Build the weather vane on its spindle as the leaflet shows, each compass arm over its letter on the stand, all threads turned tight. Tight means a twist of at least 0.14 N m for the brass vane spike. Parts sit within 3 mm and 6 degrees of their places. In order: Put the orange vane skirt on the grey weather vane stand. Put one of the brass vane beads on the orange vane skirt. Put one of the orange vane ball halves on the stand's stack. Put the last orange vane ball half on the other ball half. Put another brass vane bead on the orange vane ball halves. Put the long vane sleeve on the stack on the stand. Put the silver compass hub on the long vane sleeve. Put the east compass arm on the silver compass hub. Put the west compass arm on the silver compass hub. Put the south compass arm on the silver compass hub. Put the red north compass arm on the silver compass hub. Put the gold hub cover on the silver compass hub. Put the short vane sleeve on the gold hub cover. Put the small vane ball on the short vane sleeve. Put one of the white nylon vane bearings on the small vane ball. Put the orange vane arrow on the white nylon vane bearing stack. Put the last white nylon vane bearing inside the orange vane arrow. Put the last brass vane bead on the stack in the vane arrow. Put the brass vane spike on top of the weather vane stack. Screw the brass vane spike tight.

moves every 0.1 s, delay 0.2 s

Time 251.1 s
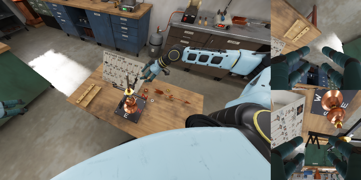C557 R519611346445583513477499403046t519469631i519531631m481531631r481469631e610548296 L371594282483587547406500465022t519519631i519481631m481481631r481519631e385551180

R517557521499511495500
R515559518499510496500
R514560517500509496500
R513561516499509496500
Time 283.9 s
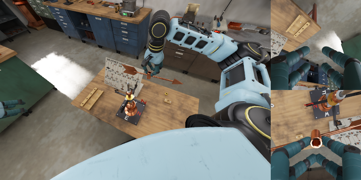C557 R521587333502600503419500559013t518486630i519516631m481505627r481495627e591549311 L371594282483587547406500465022t519519631i519481631m481481631r481519631e385551179

R450499486e456489513
R463501489
R480500494
R492499497
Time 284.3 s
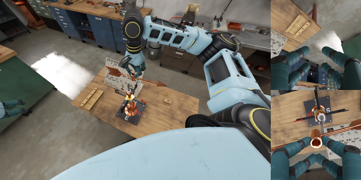C557 R500585328503600502419501559013t518486630i519516631m481505627r481495627e573545319 L371594282483587547406500465022t519519631i519481631m481481631r481519631e385551179

hold
hold
hold
hold
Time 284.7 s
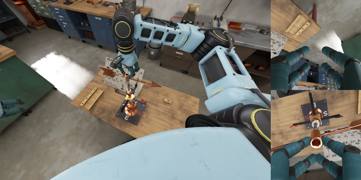C557 R494584327502600503419500559013t518486630i519516631m481505627r481495627e568544320 L371593282483587547406500465022t519519631i519481631m481481631r481519631e385551179

hold
R502500499500502500500
R503502499500504500500
R503504499500506500500
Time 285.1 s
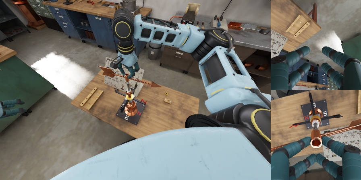C557 R494584327502600503419500559013t518486630i519516631m481505627r481495627e568544320 L371593282483587547406500465022t519519631i519481631m481481631r481519631e385551179

R503505499500507500500
R502508499
R502512498500503501500
R502516498
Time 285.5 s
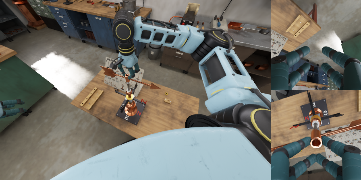C557 R494586327503600502423500564013t518486630i519516631m481505627r481495627e568545320 L371593282483587547406500465022t519519631i519481631m481481631r481519631e385551179

R502519499
R503524499
R503527499500500500500
R502524499
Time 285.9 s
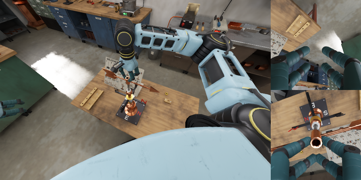C557 R495592326502600502425500566013t518486630i519516631m481505627r481495627e569547320 L371593282483587547406500465022t519519631i519481631m481481631r481519631e385551179

R502519499
R502515499
R502513499
R501511499
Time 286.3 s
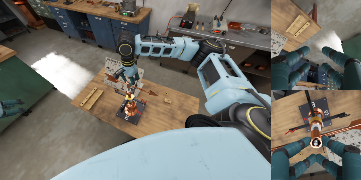C557 R495601326503600502425500566013t518486630i519515631m481505627r481495627e570551319 L371593282483587547406500465022t519519631i519481631m481481631r481519631e385551179

R501509499
R502508499
R502508499t500519491i500467481m500479486r500521486
R502506499t500507497i500488495m500492496r500508496
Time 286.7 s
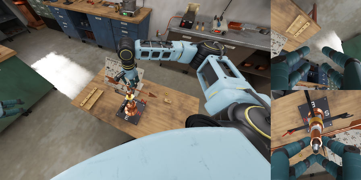C557 R495605326502600502425500566013t518486630i519515631m481505627r481495627e570553319 L371593282483587547406500465022t519519631i519481631m481481631r481519631e385551179

Rt500499500i500501500m500501500r500499500
Rt500497500i500503500m500503500r500497500
Rt500495500i500505500m500505500r500495500
Rt500492500i500507500m500511502r500488502
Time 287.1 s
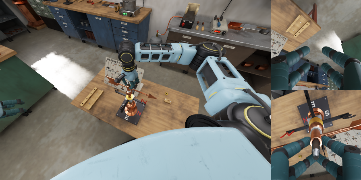C557 R495608326502600502425500566016t518484630i519517631m481506627r481494627e570555319 L371593282483587547406500465022t519519631i519481631m481481631r481519631e385551179

Rm500513503r500487503
Rt500497501i500503500m500512503r500488503
Rr500492502
hold
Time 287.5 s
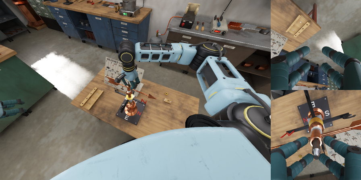C557 R495608326502600502425500566029t518477630i519523631m481515629r481485629e570555319 L371593282483587547406500465022t519519631i519481631m481481631r481519631e385551180

Rm500503501r500497501
hold
hold
hold
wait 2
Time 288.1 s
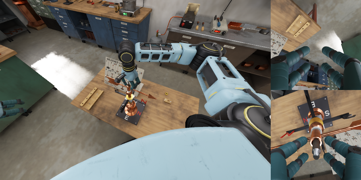C557 R495608326502600502425500566030t518477631i519524631m481523631r481477631e570555319 L371593282483587547406500465022t519519631i519481631m481481631r481519631e385551180

hold
R494494491t500497500i500503500m500503500r500497500
R486488482e485493503
R480481473r500497500
R481477469
R492471467
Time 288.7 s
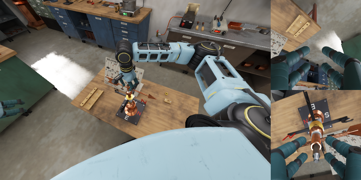C557 R492606323502600502425500566035t518474631i519526631m481526631r481475631e568554319 L371593282483587547406500465022t519519631i519481631m481481631r481519631e385551179

R507465468
R524466468
R535472468
R541486467
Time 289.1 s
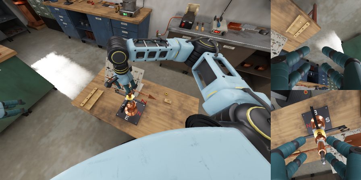C557 R490596311502600503425500566036t518474631i519527631m481526631r481474631e564551321 L371594282483587547406500465022t519519631i519481631m481481631r481519631e386551180

R542499468
R536508473
R527511479
R516508487
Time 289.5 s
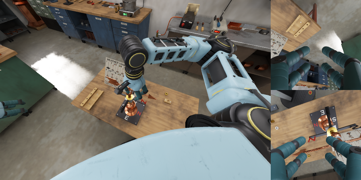C557 R503591300501600503425499566036t518474631i519527631m481526631r481474631e573549319 L371594282483587547406500465022t519519631i519481631m481481631r481519631e385551180

hold
hold
hold
hold
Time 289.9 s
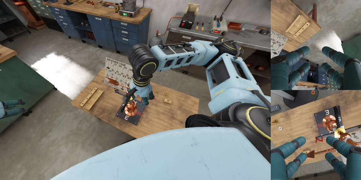C557 R508594296502600503425500566036t518474631i519527631m481526631r481474631e579550317 L371594282483587547406500465022t519519631i519481631m481481631r481519631e385551180

B499500500
B491498500
B476496500
B461493501
